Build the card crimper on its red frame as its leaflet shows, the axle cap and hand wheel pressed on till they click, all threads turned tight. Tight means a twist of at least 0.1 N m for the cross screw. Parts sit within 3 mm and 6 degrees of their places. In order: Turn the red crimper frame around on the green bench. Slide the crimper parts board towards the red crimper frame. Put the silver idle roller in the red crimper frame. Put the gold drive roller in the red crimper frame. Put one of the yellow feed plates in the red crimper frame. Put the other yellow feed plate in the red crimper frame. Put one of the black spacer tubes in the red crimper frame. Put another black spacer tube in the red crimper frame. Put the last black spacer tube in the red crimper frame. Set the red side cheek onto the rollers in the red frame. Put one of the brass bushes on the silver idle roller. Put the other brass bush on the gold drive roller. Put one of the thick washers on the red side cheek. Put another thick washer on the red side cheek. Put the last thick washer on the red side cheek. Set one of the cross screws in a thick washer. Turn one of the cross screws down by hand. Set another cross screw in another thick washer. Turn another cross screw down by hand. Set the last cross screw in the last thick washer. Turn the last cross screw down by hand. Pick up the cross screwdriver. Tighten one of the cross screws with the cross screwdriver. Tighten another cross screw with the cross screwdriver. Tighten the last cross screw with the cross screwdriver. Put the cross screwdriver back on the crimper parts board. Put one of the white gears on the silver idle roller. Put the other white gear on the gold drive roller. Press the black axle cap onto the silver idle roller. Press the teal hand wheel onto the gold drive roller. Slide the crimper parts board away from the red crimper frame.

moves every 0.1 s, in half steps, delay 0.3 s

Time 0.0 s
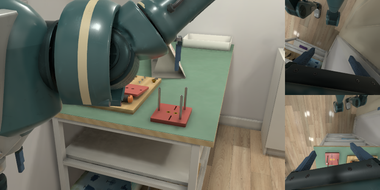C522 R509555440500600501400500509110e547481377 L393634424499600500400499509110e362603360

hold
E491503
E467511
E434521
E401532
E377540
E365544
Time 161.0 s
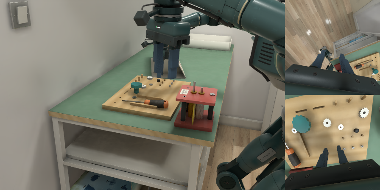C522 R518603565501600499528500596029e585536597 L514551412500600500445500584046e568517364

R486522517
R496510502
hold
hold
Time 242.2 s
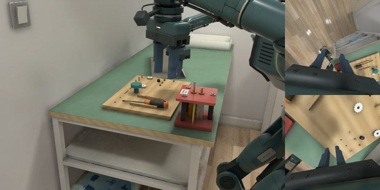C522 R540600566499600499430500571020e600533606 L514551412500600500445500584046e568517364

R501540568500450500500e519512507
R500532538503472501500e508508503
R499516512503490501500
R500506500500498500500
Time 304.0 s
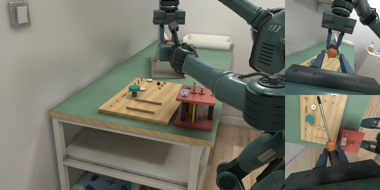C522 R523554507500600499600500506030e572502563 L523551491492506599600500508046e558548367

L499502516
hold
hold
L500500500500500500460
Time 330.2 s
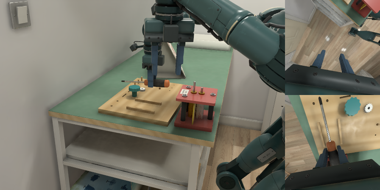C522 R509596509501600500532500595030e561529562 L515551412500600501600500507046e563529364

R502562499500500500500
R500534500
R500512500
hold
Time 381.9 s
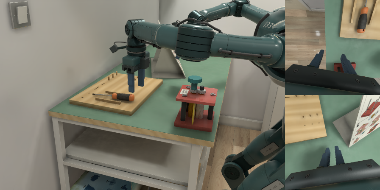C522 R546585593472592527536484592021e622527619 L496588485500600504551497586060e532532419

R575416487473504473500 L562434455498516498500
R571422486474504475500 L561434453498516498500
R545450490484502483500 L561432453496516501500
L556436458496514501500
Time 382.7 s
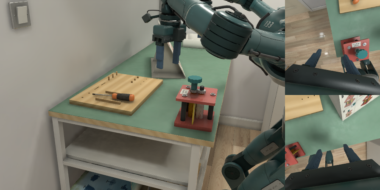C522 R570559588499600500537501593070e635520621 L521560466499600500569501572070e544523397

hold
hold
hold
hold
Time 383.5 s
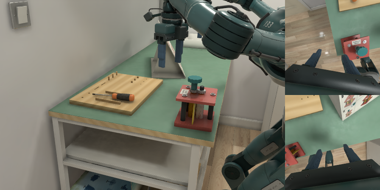C522 R570559588500600500537500593070e635520621 L522560466500600500570500572070e545523396

hold
hold
hold
hold
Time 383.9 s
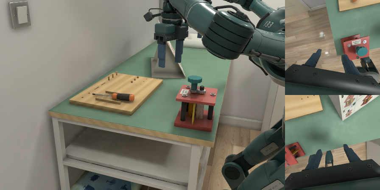C522 R570559588500600500537500593070e635520621 L522560466500600500570500572070e545523396

done
